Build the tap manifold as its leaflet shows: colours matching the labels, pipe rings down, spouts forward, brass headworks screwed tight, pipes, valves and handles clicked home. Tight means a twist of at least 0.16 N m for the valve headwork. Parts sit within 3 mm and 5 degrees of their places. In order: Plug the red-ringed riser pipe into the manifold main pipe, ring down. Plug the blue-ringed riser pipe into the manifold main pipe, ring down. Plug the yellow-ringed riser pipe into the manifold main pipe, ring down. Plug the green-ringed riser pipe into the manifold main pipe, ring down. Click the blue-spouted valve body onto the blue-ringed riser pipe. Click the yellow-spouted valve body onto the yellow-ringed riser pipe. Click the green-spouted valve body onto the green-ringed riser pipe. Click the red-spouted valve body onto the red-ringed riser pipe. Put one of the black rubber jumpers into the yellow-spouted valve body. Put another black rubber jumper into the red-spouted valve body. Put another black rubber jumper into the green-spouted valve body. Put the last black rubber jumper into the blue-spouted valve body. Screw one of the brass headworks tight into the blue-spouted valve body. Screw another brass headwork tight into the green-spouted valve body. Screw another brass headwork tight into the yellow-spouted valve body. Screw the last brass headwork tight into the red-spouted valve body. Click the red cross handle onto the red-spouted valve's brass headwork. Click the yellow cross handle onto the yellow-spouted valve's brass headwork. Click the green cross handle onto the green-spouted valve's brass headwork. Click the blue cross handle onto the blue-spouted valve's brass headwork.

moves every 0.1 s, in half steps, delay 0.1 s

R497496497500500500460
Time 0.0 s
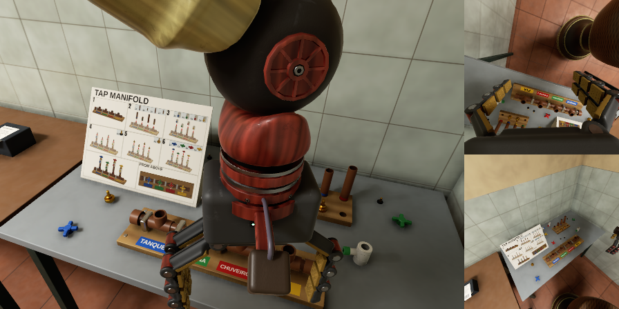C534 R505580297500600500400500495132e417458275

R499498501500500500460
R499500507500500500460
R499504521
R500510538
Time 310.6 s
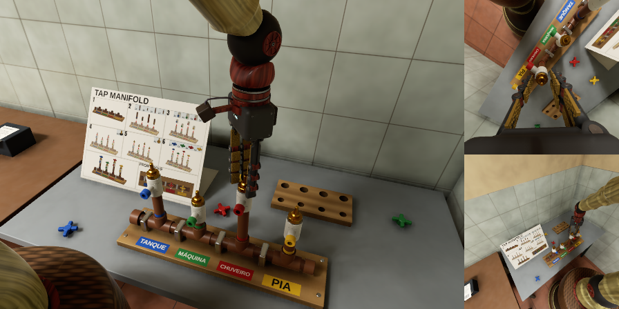C534 R507595368500600500444500583040e442460318

R498496496501380499500
R499496499501382499500
R499496499500382500500
R499498499500384500500
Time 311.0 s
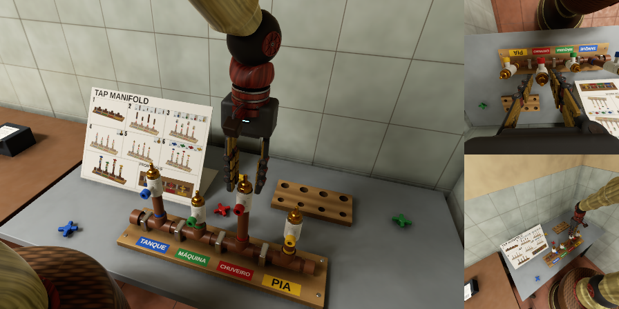C534 R507595367500600500401500513040e442460318

R499498499500402500500
R497498497500426500460
R497496497500458500500
hold
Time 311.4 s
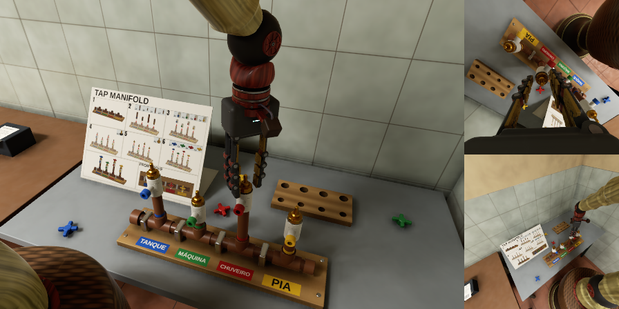C534 R507595368500600500413500451040e442460318

hold
hold
hold
hold
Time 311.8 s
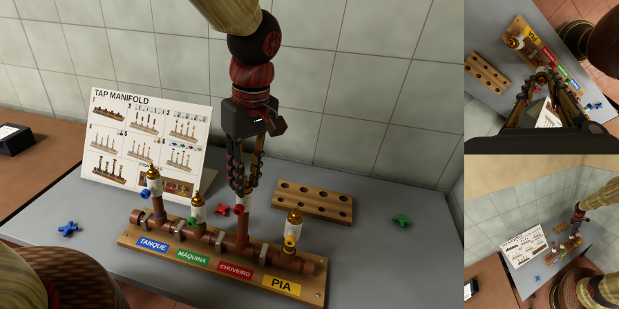C534 R507595368500600500414500449028e442460318

hold
hold
hold
hold
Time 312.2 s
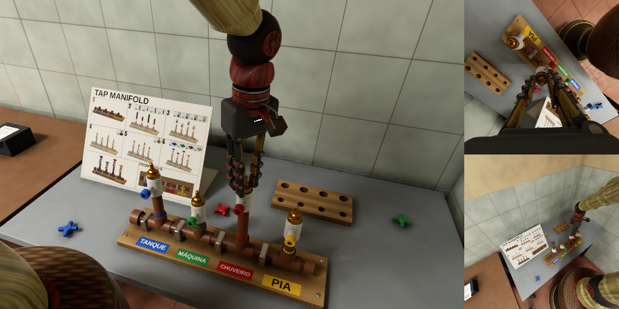C534 R507595368500600500414500449027e442460318

hold
R497496497500524500500
R497496497500552500500
R497496497500580500500
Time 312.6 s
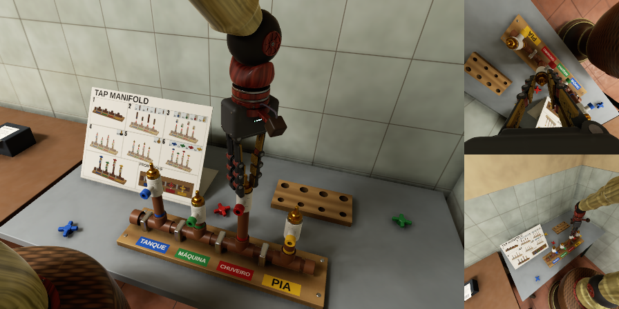C534 R507595368500600500409500459027e442460318

R499496499500598500500
R499496499500608500500
R499496499500610500500
R497496497500612500500
